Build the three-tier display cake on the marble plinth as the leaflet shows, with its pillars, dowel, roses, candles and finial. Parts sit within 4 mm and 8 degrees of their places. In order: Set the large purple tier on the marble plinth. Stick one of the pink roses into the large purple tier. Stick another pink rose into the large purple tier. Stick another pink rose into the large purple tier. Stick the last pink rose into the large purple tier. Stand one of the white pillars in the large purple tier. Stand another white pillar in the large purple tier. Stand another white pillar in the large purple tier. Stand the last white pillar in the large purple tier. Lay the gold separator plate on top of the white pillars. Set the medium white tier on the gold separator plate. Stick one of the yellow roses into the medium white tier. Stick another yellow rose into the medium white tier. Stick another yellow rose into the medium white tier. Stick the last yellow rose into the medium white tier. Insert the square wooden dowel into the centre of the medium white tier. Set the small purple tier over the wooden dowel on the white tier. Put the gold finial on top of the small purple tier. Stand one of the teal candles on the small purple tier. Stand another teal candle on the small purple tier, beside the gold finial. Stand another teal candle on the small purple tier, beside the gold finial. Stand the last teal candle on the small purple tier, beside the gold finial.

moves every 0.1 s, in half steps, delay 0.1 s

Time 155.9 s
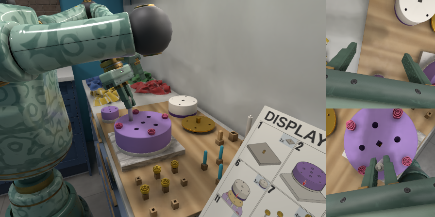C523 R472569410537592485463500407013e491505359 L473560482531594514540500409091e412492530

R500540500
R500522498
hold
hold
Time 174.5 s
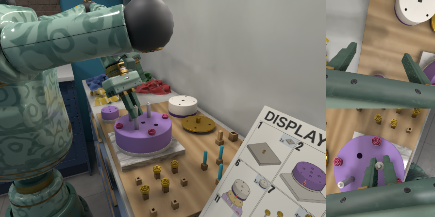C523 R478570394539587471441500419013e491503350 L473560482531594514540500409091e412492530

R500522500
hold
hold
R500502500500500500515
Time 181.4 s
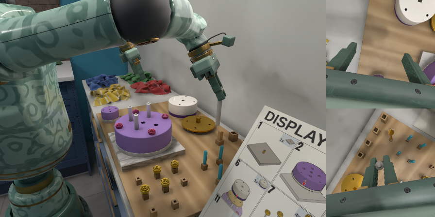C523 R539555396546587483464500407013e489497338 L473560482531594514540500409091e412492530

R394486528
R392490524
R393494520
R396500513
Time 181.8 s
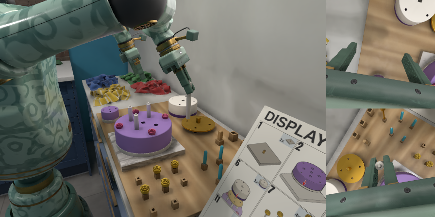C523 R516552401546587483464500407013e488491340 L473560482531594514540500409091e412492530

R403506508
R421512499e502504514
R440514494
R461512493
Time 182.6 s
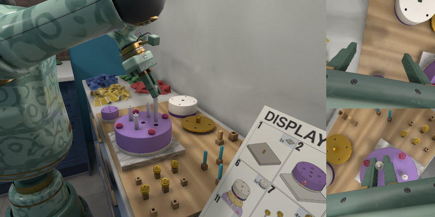C523 R493555401545588483464500407013e488490344 L473560482531594514540500409091e412493530

hold
R498502500
R500506498498500500500
R500510498
R500512500
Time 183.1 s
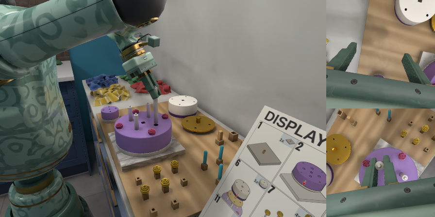C523 R494556401545587482464499407013e488491344 L473560482531594514540500409091e412493530

R498514500
R498518500
R500532498
R500546498
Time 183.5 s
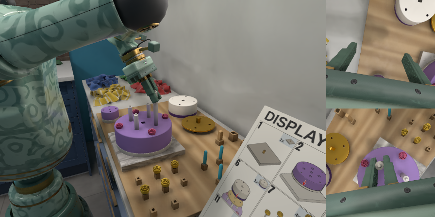C523 R493560401545587482464500407013e489492344 L473560482531594514540500409091e412493530

R500552498
R498554498
R498548498
R500538500
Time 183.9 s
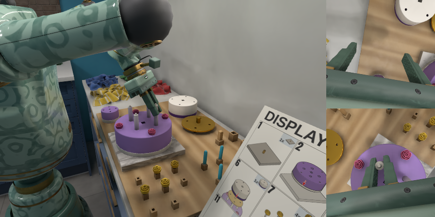C523 R493572401545587482464500407013e491500347 L473560482531594514540500409091e412493530

R500522498
hold
hold
hold
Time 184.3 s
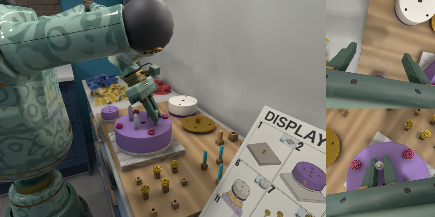C523 R493575401545587482464500407013e491502347 L473560482531594514540500409091e412493530

R500502498500500500515 L518490487
R500500500 L539486474500500500490
R500488498e498500500 L560494458
R500470500 L576508446500500500478
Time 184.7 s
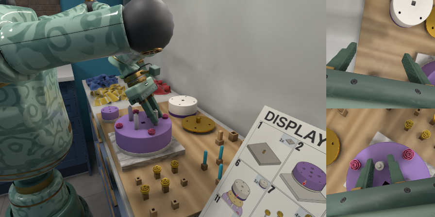C523 R493575401545587482464500407028e491502347 L479558478531594514541500409081e416491527

R498450500 L583520441
R500436498500502502500 L583532443500500500488
R514438490505510507500 L583538445
R526452480512516512500 L581542445500500498488
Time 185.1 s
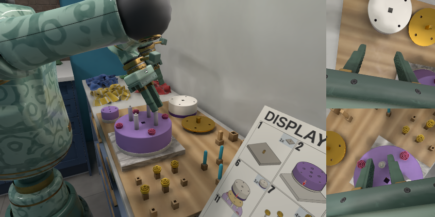C523 R494564401544588482463500407028e490497345 L497563466530594514541500409057e432493514

R533468475516522515500 L579544445
R532476477517526517500 L579546443500502498495
R530482479517528519500 L578550447
R526488480517528519500 L578552449
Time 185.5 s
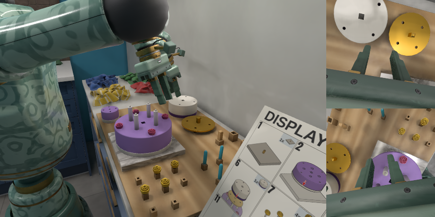C523 R501557396530594486447505415028e488496334 L514573454530594514541501409040e446501498

R526492480519526518500 L571552451
R526492480519526518500 L564550456
R525494482517528517500 L553544464
R527496482517528519500 L541536473
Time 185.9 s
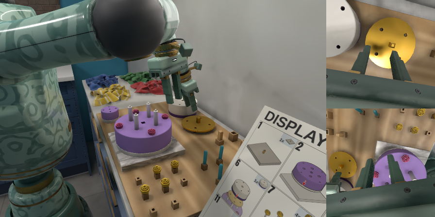C523 R507556392515599495430506429028e487500325 L529584444530594514540500409040e453513479

R527500482519526520500 L525522484
R530500481519526518500 L514514490
R532504479517528517500 L507506497
R534510478517528517500
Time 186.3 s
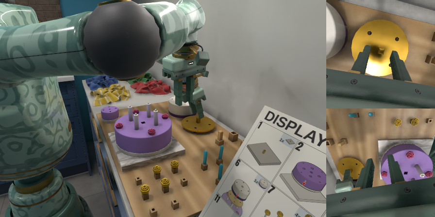C523 R513556388501600507416504445028e485505319 L534589441531594513540500409040e454520467

R534518480516522515500
R530522481512518510500
R520518487507510505500
R512514492
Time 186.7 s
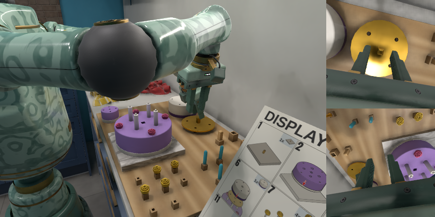C523 R520560383492598517409500459028e484510315 L534589441531594514540500408040e454521467

hold
hold
hold
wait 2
R498498502
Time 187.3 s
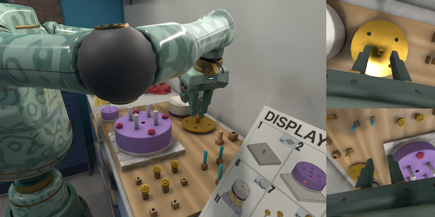C523 R521561383492598518408500460028e484512314 L534589441531594514540500408040e454521467

hold
hold
R498498500
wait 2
L500506498500498498500
L503516496
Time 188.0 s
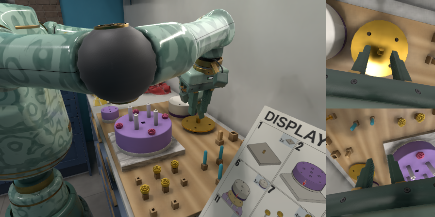C523 R521561383492598518408500460028e484511314 L534589441531594514540500408040e454521467

L502520498
L500518500
L500514500
L498510500
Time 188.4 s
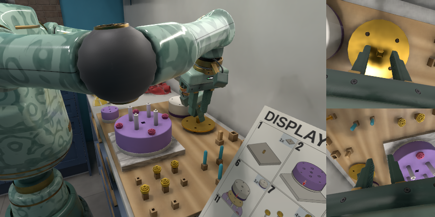C523 R521561383492598518408500460028e484511314 L535593440532594514541500409040e454524465

L498506500
hold
L500498500
L500498500500500500460
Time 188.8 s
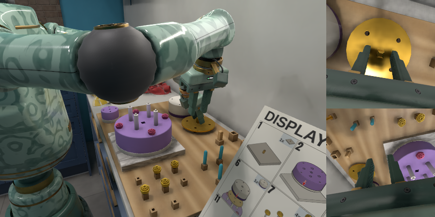C523 R521561383492598518408500460028e484511314 L534595440532594514541500409040e454525464

hold
hold
L498498500
L498496500
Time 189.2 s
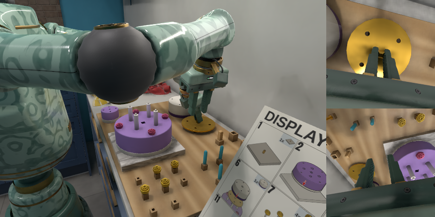C523 R521561383492598518408500460028e484511314 L535594440532594514541500409011e454525464

L500480500
L498460500
L494436497
L489418494
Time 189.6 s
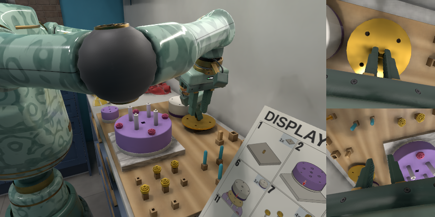C523 R521561383492598518408500460028e484511314 L535590440532594514541500409011e454522465

L483402491
L478392486500500500500
L472390483
L467394480
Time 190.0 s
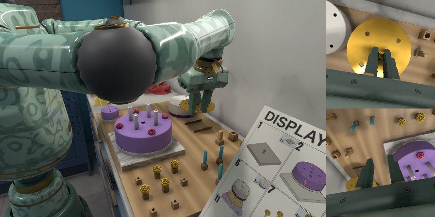C523 R521561383492598518408500460028e484511314 L531568438532594514541500409011e453504472

L462398475
L456400472
L449408469500502502500e481442507
L440414461
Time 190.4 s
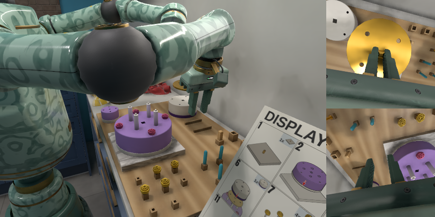C523 R521561383492598518408500460028e484511314 L523549433532594514541500409011e451492473

L429428453
L418442447
L410470444
L409498442
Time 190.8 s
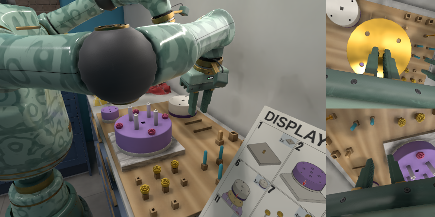C523 R521561383492598518408500460028e484512314 L509534424532594514540500408011e446481473

L414532445
L424556448498500502500
L436572459
L451578467
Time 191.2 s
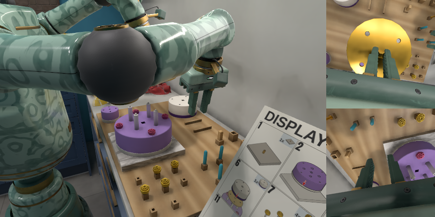C523 R521561383492598518408500460028e484512314 L491539412532594514540500408011e445479471

L465572478e520542489
L478558486
L487540492
L492522497
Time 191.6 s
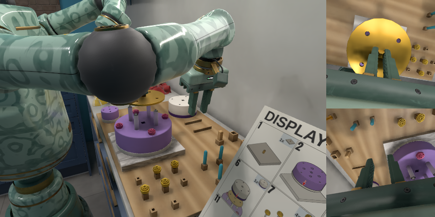C523 R521561383492598518408500460028e484512314 L483555407532594514540500408011e449487469

L494510499500502500500
hold
hold
hold
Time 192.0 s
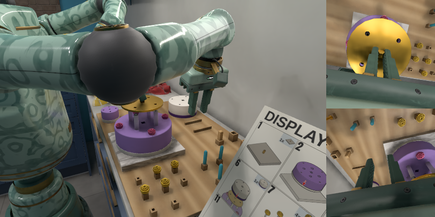C523 R521561383492598518408500460028e484512314 L482558407532594513539500408011e450488468

hold
L498504500500498500500
L500510502502498498500
L500512502
L498512500500500500500
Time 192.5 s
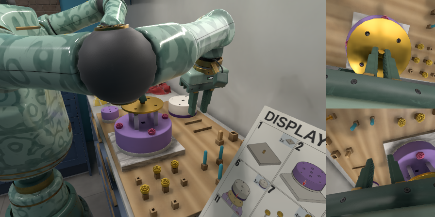C523 R521561383492598518408500460028e484512314 L482560407532594515540500408011e450489468

L498514500
L498514500
L498508500
hold
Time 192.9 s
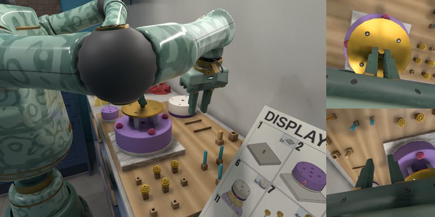C523 R521561383492598518408500460028e484512314 L482563407532594514540500408011e451491468

hold
R503492519500506502500 L500500500500500500519
R508486538499514504503
R508490548501524506500 L500494502
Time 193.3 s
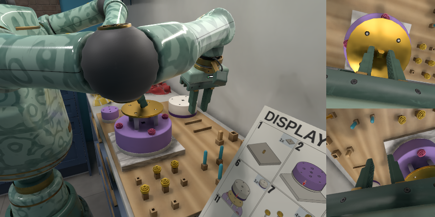C523 R521560385492598518407499463029e485512316 L482563407532594514540501408030e451491467

R508500548501534508505 L500484502
R507506544500536510500 L498474500
R507506542503538509504 L497468504
R508508538503536509500 L494466534498494500500
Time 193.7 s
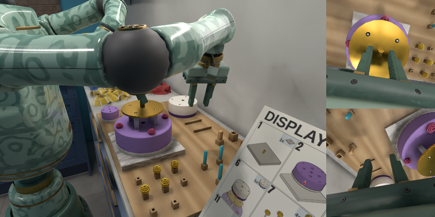C523 R523560395490597520401492486040e488512324 L482559407532594514540500408030e450489468

R506510536501536508504 L491466563496486501505
R506510536501536508500 L492472584491476503500
R504512533501538508503 L495480590489468504506
R505512529503538509500 L499490587487466504500
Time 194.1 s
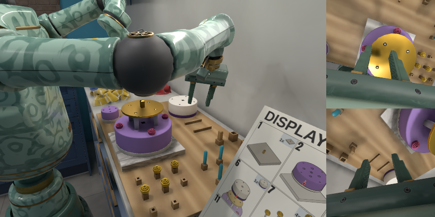C523 R525563403489597524402486514047e490515330 L481553421529595514552496415042e447485479

R505510527503536509504 L503498578487466504506
R505512527500536510500 L504502572489466504500e481522566
R505512527500536510503 L504506570489464504504e479524563
R505512529503536509500e503524521 L507508564487464504500
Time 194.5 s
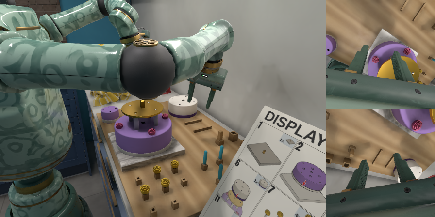C523 R527566410489596527412478543054e491519336 L482552440522597511574490434052e441489500

R505510527503536509503 L508510562487464502505
R504512525501536508500 L506512558489466504500
R506510525501536508503 L509512556489466504505
R504512525501536508500 L509514554487464504500
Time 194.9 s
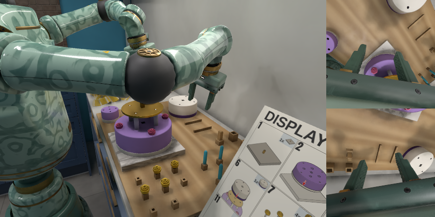C523 R528568415491595531427473562060e492522339 L483554451518598507588487453062e437492508

R504512523503536509504 L509516554487464504504
R506512525503536509500 L511518555489466502500
R506512525500536510503 L511518553489466502505
R506512525501536508500 L512520551487466502500
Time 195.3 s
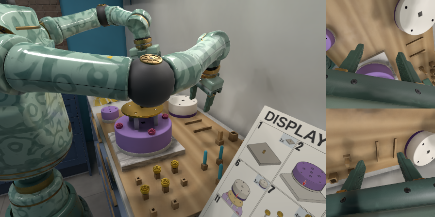C523 R529571420493594533448468579067e492526343 L486558463515599502597486479071e432498516

R504512525503536509503 L512522549487466504505
R504512523502536511500 L513524551487464504500
R506512523501536508503 L515526551489464502505
R506514523501536508500 L517528552489466502500
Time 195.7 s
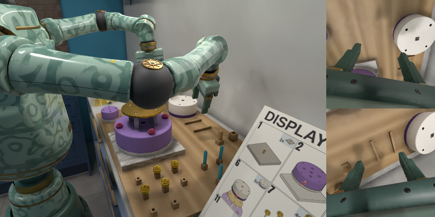C523 R531574426496593536474464590073e491528347 L489563474512599496599488507081e427503522

R504514525501536508504 L518530550487466502500
R504514525501538508500 L520536550487464504500
R506514525503536509500 L520540550489466504500
R506516523502536511500 L524546551489466502500
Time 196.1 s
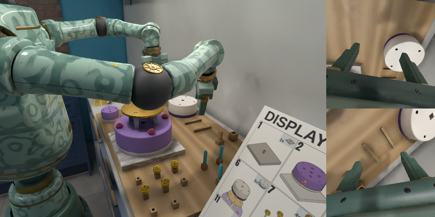C523 R532578432500593537506463593077e491532353 L494572486511599489593494536081e424512526

R506516523500536510503 L528552549487466502500
R506516525501536508500 L531560546489468502500
R505516527501536508500 L532564538492472501500
R506518525501536508500 L528560523494482499500
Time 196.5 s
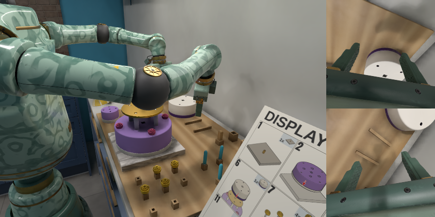C523 R533581437503593537530464588080e490534357 L500583495512598484583499556081e424518526

R505518527503536509500 L524550512498490500500
R505520529503536509500 L516536503
R507520530501536508500 L510520500
R506524534500538510500 L504508499
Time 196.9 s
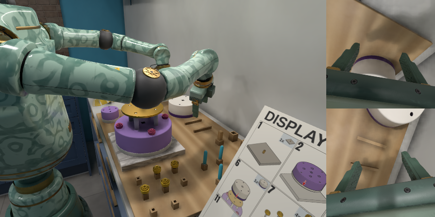C523 R535585443506593536555466576080e488536364 L505593498513598483579501561081e427525523

R508526536501536508500
R510528538501530506500
R508528536501520504500
R505522527500512502500
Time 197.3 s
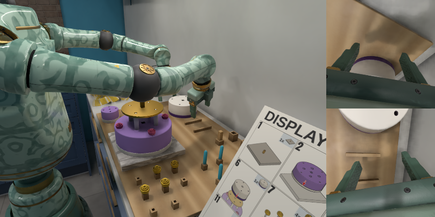C523 R537592452509593535575471559080e483536380 L505593498513598483579500561081e428525522

R503512517
R503504509500500498500
hold
hold
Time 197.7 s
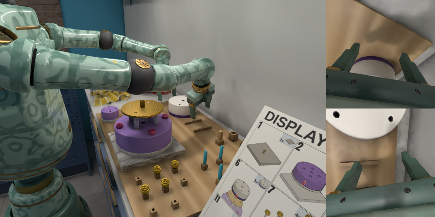C523 R538594454509593534576471558080e481535385 L505593498513598483579500561081e428525522

hold
R490500510 L508500489
R480502523 L518502477
R474504532 L526502468
R472504532 L526502466498500498500
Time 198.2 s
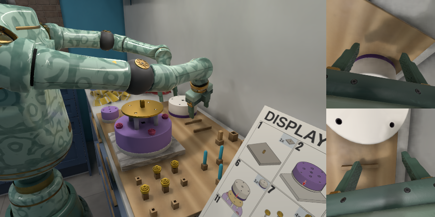C523 R536595457510593534576471558080e480535386 L507594495513598483579500561081e430526520

R477502528 L522502469
R482500521 L516500476
R485498516 L513498484
R490498510 L508498489
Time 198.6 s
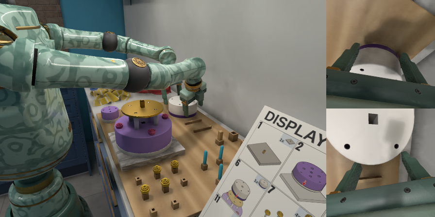C523 R531595463510593534576471558080e478535391 L512594489514597482579500561081e435527515

R493498507
L503498494
hold
hold
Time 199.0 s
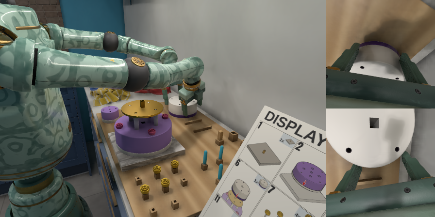C523 R531595463510594534576471558080e477535391 L513594488513598483579500561081e436527514

R493496507 L503496492
R493490507 L503492492
R491480507 L503480492
R489468504504500503500 L502468490
R485456495 L497454481
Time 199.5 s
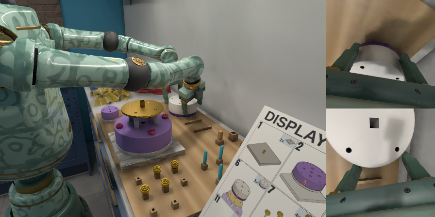C523 R531594464511594533576471558080e478535391 L513593488513598483579500561081e436526514

R478444484e530504446 L491442470
R470436473 L483434456
R466434464 L479430448498500498500
R463436457 L475432443
